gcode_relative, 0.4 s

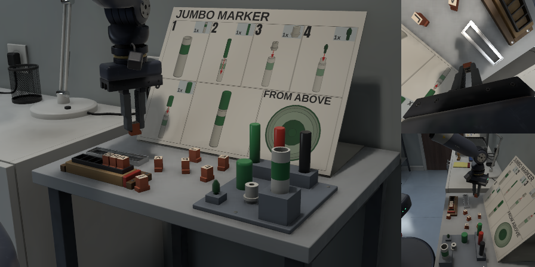R 499 326 57, 0 0 -100, -100 5 0, 15. Base. Camera 58 -608 345, 51 81 -29, 84 -54 -2

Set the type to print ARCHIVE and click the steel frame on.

G91 G1 X-61.6 Y-51.8 Z18.9 A0.1 B0.3 C14.5 S7.7
